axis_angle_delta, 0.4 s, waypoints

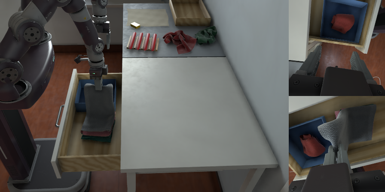R 350 6 201, -1 -3 -100, -11 -99 3, 10. L 347 245 273, -5 -28 -96, -100 3 4, 69. Base. Camera 493 -956 1015, 5 74 -67, 100 -5 2

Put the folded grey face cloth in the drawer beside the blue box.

right position: -0.8 -7.4 -7.2; rotation: 0.99 -0.16 -0.03 23.1; gripper: 0.5
left position: 0.0 0.0 0.0; rotation: 0.80 0.59 -0.03 0.1
base: 0.0 0.0 0.0
